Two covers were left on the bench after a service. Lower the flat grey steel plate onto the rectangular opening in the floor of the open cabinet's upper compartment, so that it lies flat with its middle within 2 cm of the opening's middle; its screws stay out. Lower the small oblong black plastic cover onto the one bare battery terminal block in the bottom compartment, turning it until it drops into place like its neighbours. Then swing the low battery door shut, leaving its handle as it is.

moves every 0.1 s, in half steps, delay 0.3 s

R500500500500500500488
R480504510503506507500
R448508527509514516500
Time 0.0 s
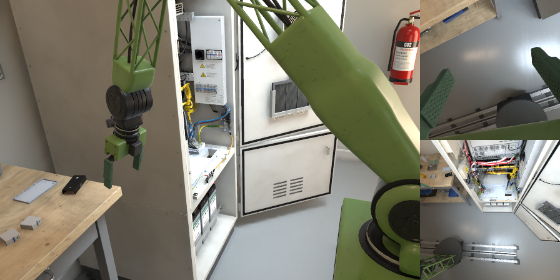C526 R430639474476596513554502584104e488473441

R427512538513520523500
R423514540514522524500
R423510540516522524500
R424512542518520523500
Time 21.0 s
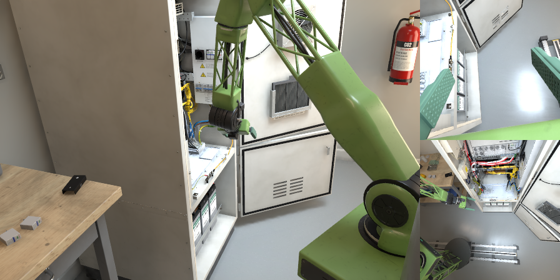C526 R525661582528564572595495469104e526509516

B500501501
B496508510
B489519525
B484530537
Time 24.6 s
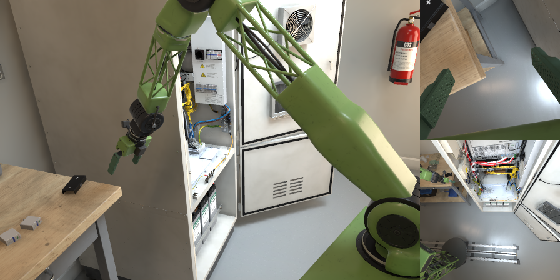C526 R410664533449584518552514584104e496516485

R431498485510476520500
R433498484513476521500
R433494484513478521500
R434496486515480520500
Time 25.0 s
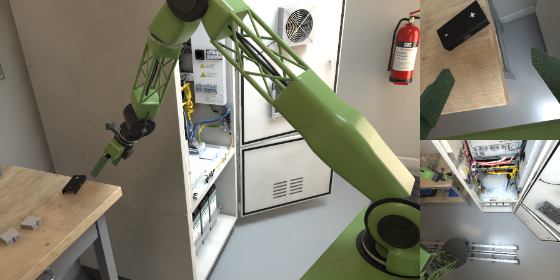C526 R395664529435575511532514594104e491521485

R436498487517480521500
R436502491517482521500
R434514501513488516500
R434522507508494510500
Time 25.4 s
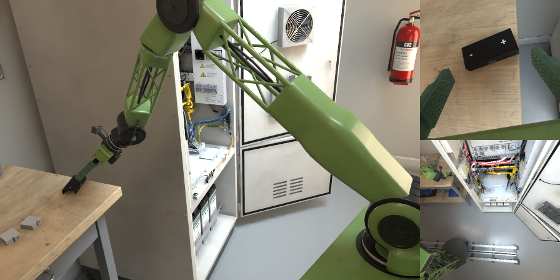C526 R380663526423563508515506599104e484528486

R457516506504498505500
hold
hold
hold
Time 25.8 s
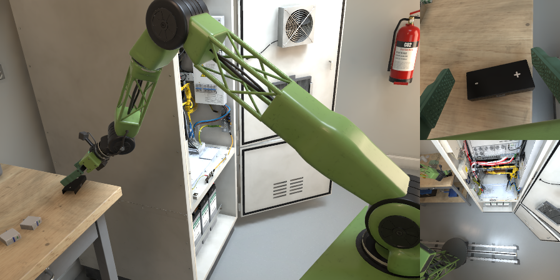C526 R367666527418556507509500600104e477537487

hold
hold
hold
hold
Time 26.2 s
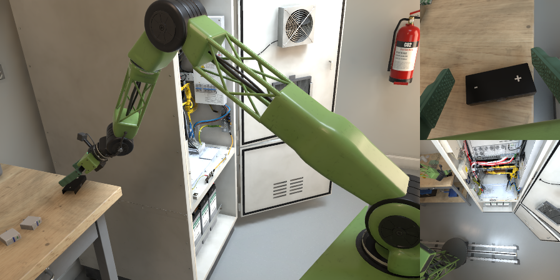C526 R367666527417556507509500600104e477537487

hold
R505514502
R510528504
R506532504
R503526501
R500524500
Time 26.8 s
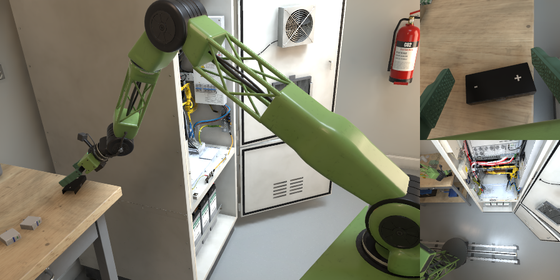C526 R368668527418556507509500600104e477538488

R500522500
R500512500
R500504500
hold
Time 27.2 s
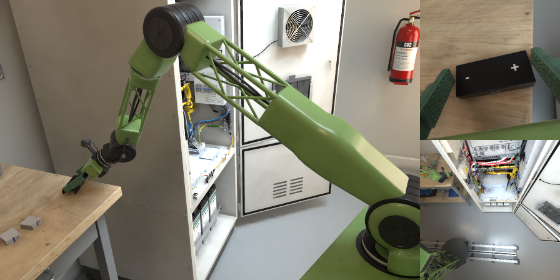C526 R369674527418556507509500600104e475542490

hold
hold
R500500500500500500488
R500500500
hold
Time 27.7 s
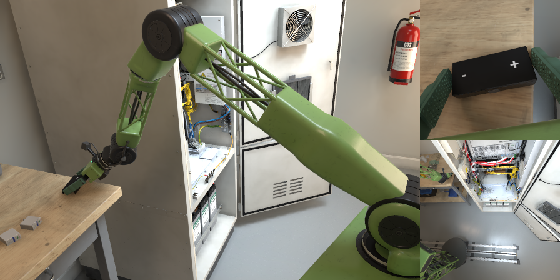C526 R369675527418556507509500600104e475543490

hold
hold
hold
R502494499500500500490
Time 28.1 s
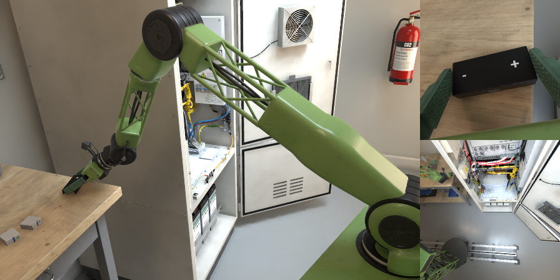C526 R369675527418556507509500600099e475543490

R514460497
R532430494
R562440488
R585476487500500500500
R596496487
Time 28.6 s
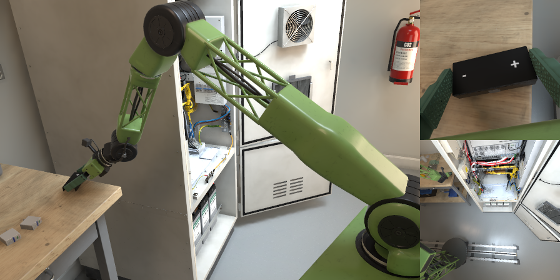C526 R372667527417556507509500600099e479535488

R600498485
R600500485500500500500
R600502485
R600502485
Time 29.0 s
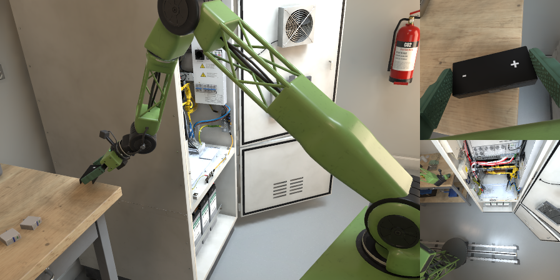C526 R392663524417556508509500600099e488525489

R600502485
R601502487
R600500485
R600500485500502500500
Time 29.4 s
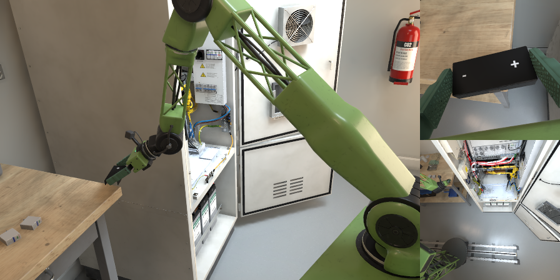C526 R415664520417555508509500600099e497519492

R600502485
R600502485
R600500485
R600500485
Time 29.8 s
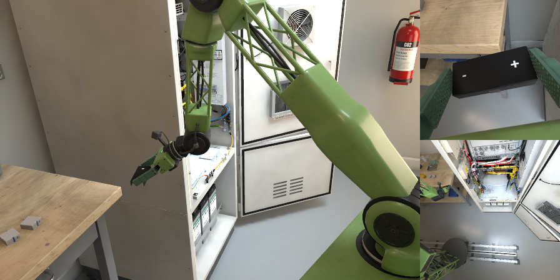C526 R437664517417555509511499599099e506515496

R592502487
R555502493
R516502498
hold
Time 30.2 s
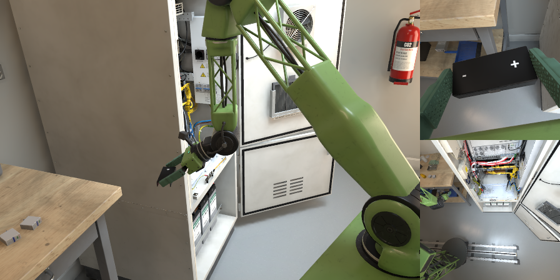C526 R459663514417555509511499599099e515513503

hold
hold
R500500500
B502496495
B505487482
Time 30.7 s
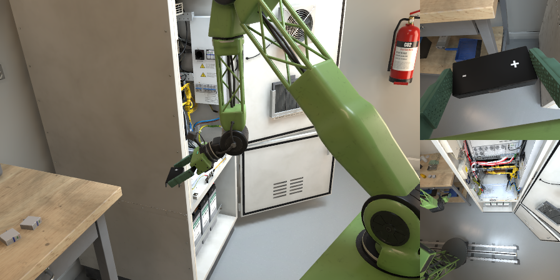C526 R461664514417556509510500599099e516513504

B510474465
B516463450
B520457441
R501500502 B522458441
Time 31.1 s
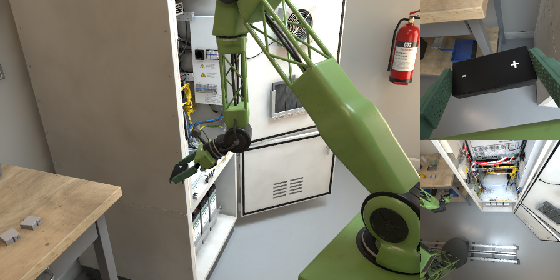C526 R469663527418556514516499599099e524513515

B521464448
B516473461
B510486478
hold
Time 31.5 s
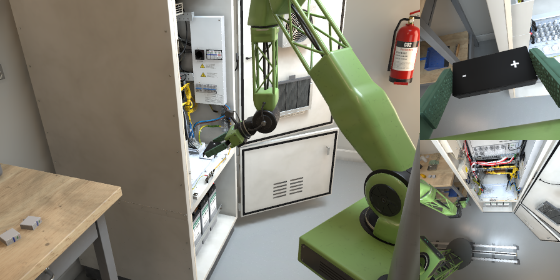C526 R500664569421556527532500595099e552513547

hold
hold
hold
hold
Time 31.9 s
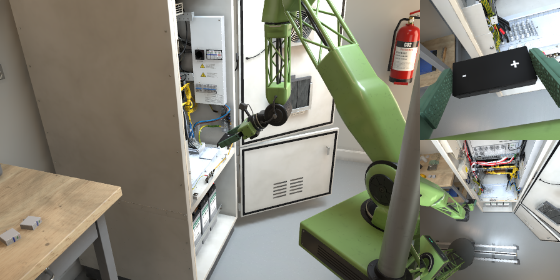C526 R507663577423556530536500593099e558513554

hold
hold
R497544519
R493586537
